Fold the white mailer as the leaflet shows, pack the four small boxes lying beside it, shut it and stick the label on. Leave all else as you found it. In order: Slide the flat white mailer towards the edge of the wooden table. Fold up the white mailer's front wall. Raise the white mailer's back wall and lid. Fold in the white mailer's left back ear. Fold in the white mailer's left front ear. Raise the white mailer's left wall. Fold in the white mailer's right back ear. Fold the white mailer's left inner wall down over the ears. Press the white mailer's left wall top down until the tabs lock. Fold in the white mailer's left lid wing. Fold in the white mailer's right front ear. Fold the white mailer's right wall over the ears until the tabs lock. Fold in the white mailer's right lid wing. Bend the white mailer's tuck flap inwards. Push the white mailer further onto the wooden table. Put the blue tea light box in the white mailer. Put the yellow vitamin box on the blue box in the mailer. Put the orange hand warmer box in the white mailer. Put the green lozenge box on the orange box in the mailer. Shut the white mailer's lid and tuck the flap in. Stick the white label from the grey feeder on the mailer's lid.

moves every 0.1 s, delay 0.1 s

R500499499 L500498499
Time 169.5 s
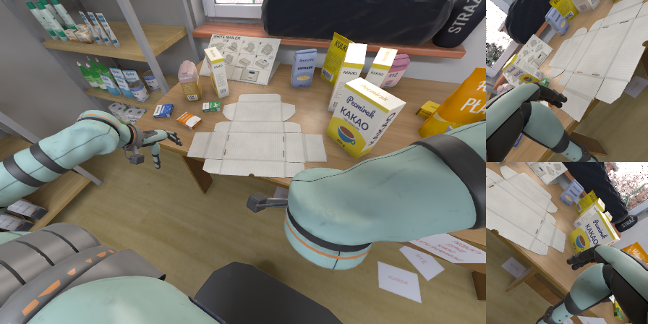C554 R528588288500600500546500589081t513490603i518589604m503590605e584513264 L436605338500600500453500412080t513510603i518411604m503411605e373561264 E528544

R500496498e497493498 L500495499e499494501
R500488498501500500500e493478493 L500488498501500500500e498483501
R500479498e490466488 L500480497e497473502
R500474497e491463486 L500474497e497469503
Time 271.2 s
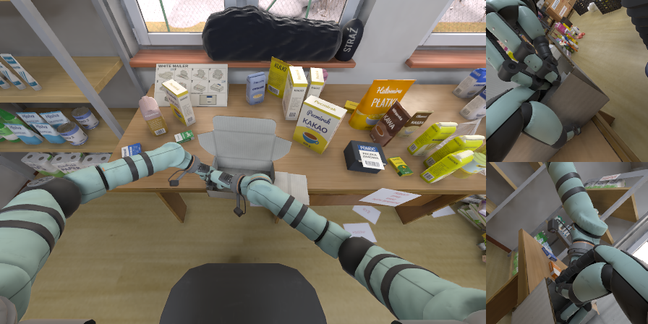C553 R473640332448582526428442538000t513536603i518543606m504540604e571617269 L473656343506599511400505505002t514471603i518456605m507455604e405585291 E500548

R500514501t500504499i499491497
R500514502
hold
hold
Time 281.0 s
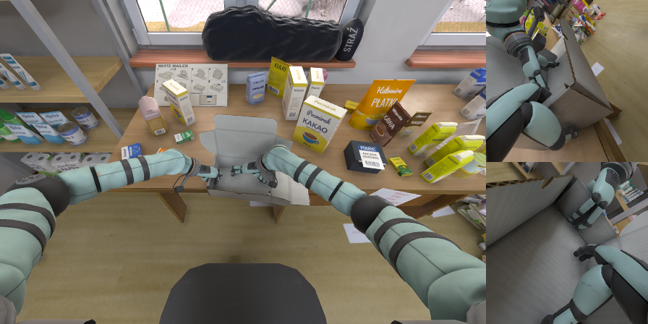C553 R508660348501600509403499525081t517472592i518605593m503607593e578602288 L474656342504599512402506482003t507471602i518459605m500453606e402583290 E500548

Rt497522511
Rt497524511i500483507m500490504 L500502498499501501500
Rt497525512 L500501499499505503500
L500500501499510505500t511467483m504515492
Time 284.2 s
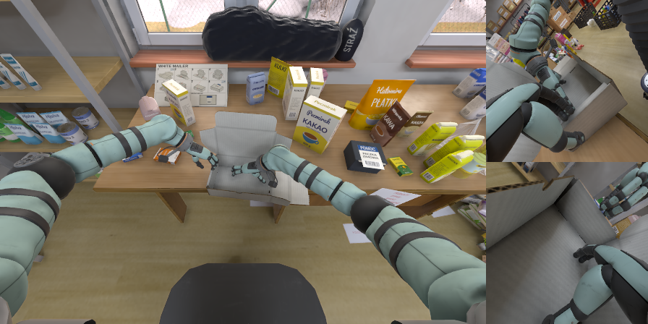C553 R508660349501600509403499525081t516474594i517603595m502604594e578602289 L469639349507600500401507510027t512481604i518440605m504442604e406576297 E500548

Rt497511506i501493504 L499513501
Rt497510505i501493503 L498515501m500497502
Rt497509505i501494503m502497502 L497515502i499500501m500496504
Rt497508505i501495503m502498502
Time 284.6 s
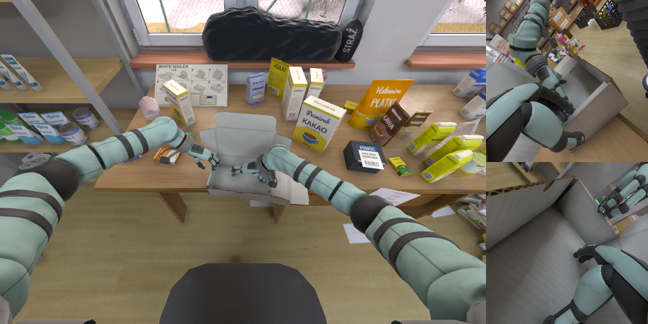C553 R508660349501600509403499525081t516474594i516604595m502605594e577602289 L470640350509600501401509510026t512481604i518440605m504444601e406577297 E500548

Rt498509505i501494503m502497502
Rt498510506 Lm499495506
Rt498509505 Li500501500m499494507
L497513502m499493507e504514496
Li500502500m499492508e507526491
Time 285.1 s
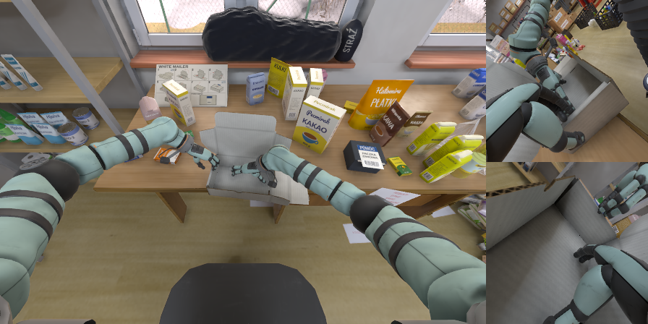C553 R508660349502600509403499525081t516473593i516604594m502605594e577602290 L470640350509600501401509510026t512481604i517440606m504444601e407577297 E500548

Li500502499m499490508e510531488
Lm499488508e513531488
Lm499487508e516531488
Rt498510506 Lm499486508e520531488
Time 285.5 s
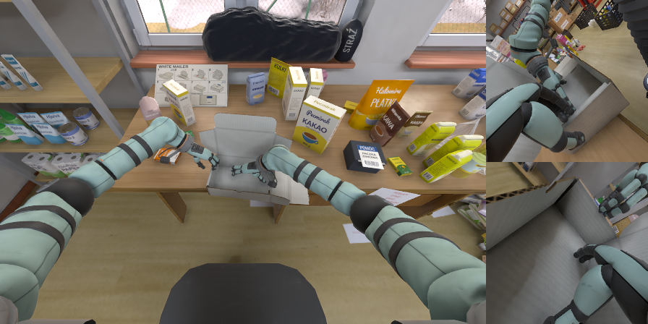C553 R508660349502600510403499525081t515473593i516604594m502605594e577602290 L470640350509600501401509510026t512481604i517441605m504444603e410588293 E500548

L497515502e523529488
Rm502497503 Lm499486507e526526489
Li501500500m499486506e527523491
Li500499500m499486506
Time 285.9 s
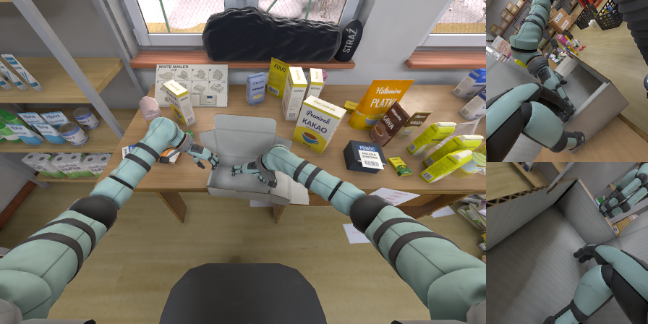C553 R508660350502600510403499525081t516473594i516604594m502605594e577602290 L470640350510600501401510510026t512481604i517441605m503443604e418600288 E500548

L498516502498500503500m499486506
Lm499485506
hold
Lm499485506
L498512502
L498506502
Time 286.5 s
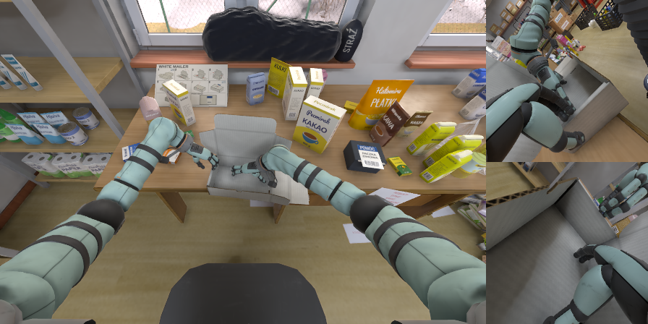C553 R508660350502600510403499525081t516473594i516604594m502604594e577602290 L470640350510600501401510510027t512481604i517440605m503442604e422602288 E500548

L499500502m499485505
L500495502e501500501
L496490504498497501500t500505500i500495500m500493499
L488489508494492499500t500511500i500490500m501498496
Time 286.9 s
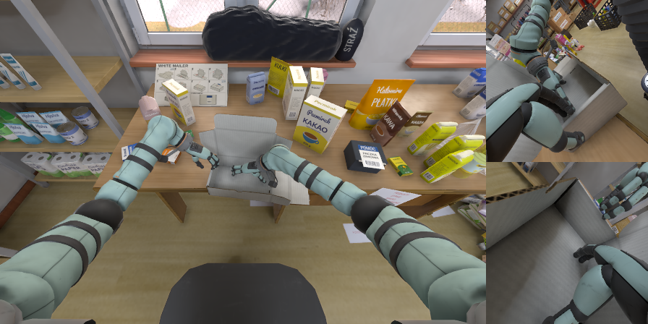C553 R508659349501600509403499525081t517473593i517603594m502604594e578602288 L469638349508600500401508510034t512481604i517440605m502429610e421602286 E500548

L482491511492488497500t501516500i500485500m501496496
L481492512491487497500i500487500
L481492512491487497500
L481492512491487497500t500504500
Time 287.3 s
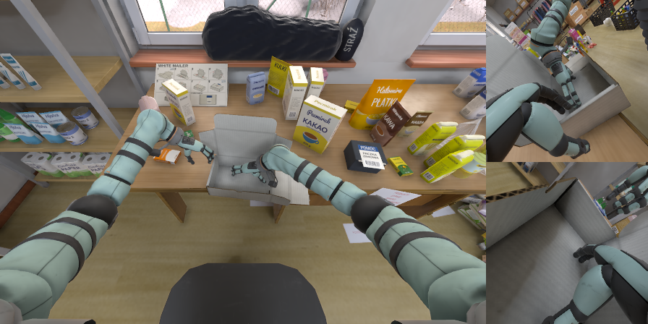C553 R508659349501600509403499525081t517473593i517603594m503604594e578602288 L463633352512599491401511493056t513494604i518427605m503425606e418598288 E500548

Rt496510505 L481492513491487498500
L482494513491487498500
L485495514491487497500
Rt497512507i500493504 L488497516491487497500
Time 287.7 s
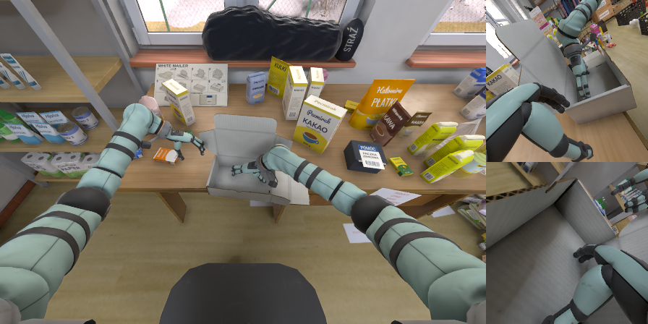C553 R508659349501600509403499525081t516473593i517603594m502604594e578602288 L455630357519596480405513472062t513498604i518423605m503423605e415594291 E500548

Rt497515508i500491505m501496503 L491499518491487497500
Rt497516508i500490505m501495503 L493501520491487497500
R502514500499499497500t497515508m501496503 L496501520491487498500
Rt497513507i500492504 L499501519492489498500
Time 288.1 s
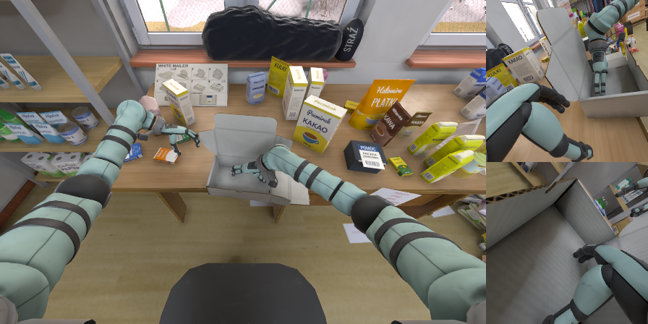C553 R508659349501600509403499525081t516474594i517603595m502604594e578602288 L451629364529591471413512452062t513498604i518423605m503423605e418588296 E500548

Rt497512507i500493504m501497503 L507500517495492499500
Rt497511506 L520499512498495500500
Rt497510505i501494503m501498502 L523499502499498500500
Rt497509505i501495503 L515499487500500499500
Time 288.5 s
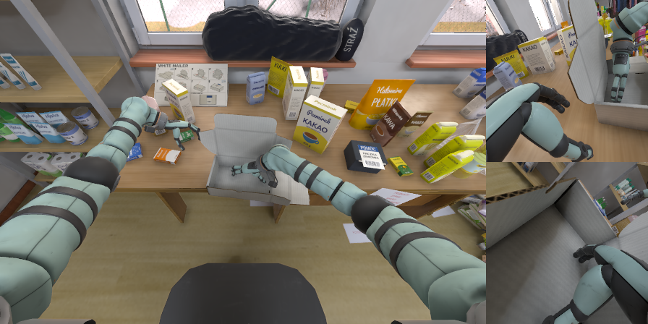C553 R508659349501600510403499525081t517473593i517603595m502604594e578602288 L455628370535588468421509440062t513498604i518423605m503423605e424582302 E500548

Rt497507504i501496502 L505499477502501499500
Rt497508505i500495503 L499500472505502500500
L500499473508503501500
L505496476512505503500
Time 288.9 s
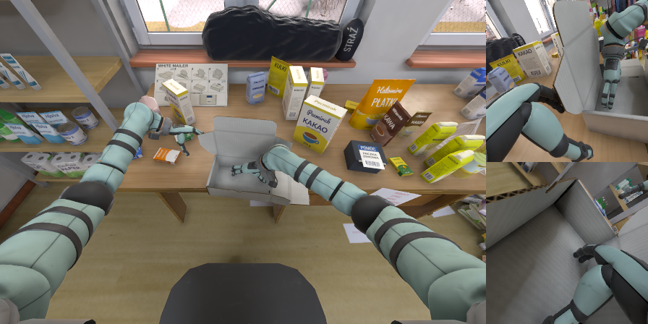C553 R508659349501600510403499525081t516473593i517604595m502604594e578602288 L459628361534589471420511441062t513498604i517423605m503423605e416594291 E500548

Ri501496502m501499502 L509495480515507505500
Rt497508504 L514494483516508506500
Rt497507504 L517494488516507505500i502501501
L519495494516507504500i503500501
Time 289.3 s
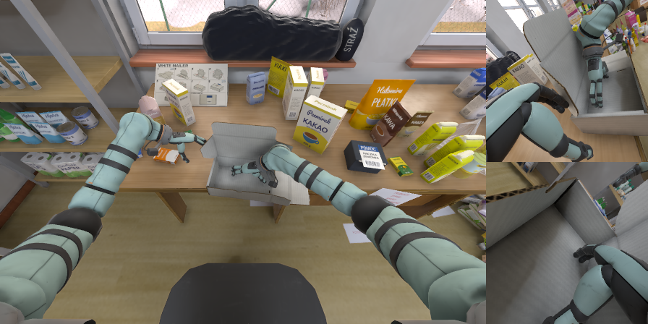C553 R509659349501600510403499525081t516472593i517604594m502604594e578602288 L462626352525596489414517451062t513498604i516424605m503423605e411602280 E500548

Rt497511507i500494504m501498503 L521496499514504503500
Rt497514507i500492504m501496503 L524498505509499500500i503497500
Rt497513507m501497503 L527499511505495498500
Rt497512506i501493503 L526501517502493499500i499499499m501496499e523505506
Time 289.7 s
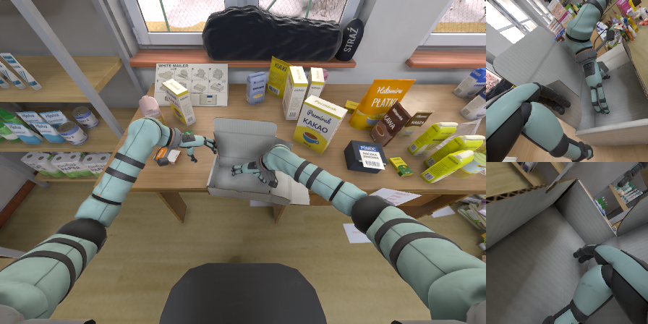C553 R509659349501600510403499525081t516473593i517604595m502604594e578602288 L471624351521597508412523459061t513498604i518424606m502426606e414606277 E500548

Rt497511506 L523501522501494500500
Rt497512507 L519501526500496500500m501495500
Rt498514508i501491505m501496503 L513501524
Rt498515508i501490505 Lm500495500
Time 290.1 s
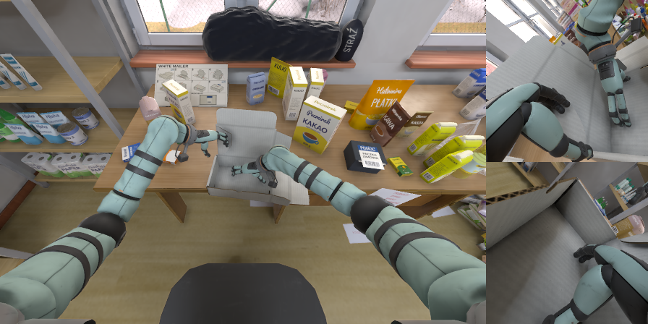C553 R508660349501600510403499525081t516473593i517604594m502604594e578602289 L480625360521597512416525452062t513498604i518423605m504425605e423607282 E500548

Ri501491505 L501501505
Rt497513507 Lm499494500
Rt497512507i501492504m501497503 Lm499493500
Rt497511506i501493504
Rt497510506 Lm498492500
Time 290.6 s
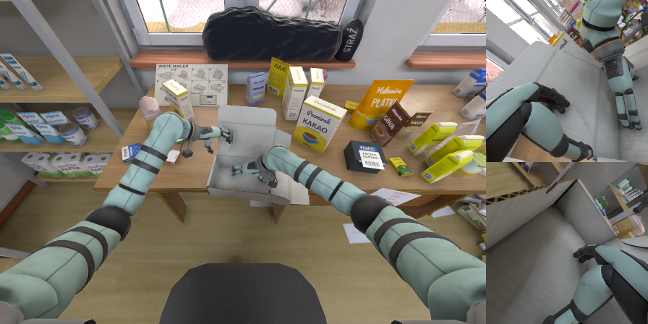C553 R509660349501600510403499525081t516473593i517604595m502604594e578602289 L482625363521597513416525452061t513498604i518423605m505426605e425606284 E500548

Rt497509505i501494503m501498502
Ri501495503
Rt497508504 Lm498492500
Ri501496502
